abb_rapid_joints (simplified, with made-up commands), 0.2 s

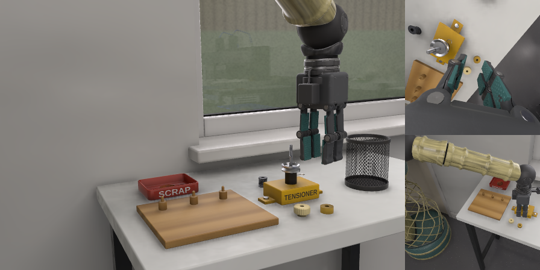R joints 130 50 8 65 -43 -63 -167, 768 -766 1048, 0 -1 -100, -48 -88 1, 36. Torso joints 736. Base. Camera -9 -852 1222, 91 38 -18, 38 -92 -4
MoveAbsJ [130.1,50.3,8.2,65.2,-42.9,-63.0,-166.6], v10, fine, tool0;
g_MoveTo 35.6;
Set_torso [735.8];
Set_base [0.0,0.0,0.0];

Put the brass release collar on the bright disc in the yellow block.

MoveAbsJ [127.3,52.0,9.0,65.6,-44.2,-60.2,-166.7], v300, fine, tool0;
Set_torso [736.9];
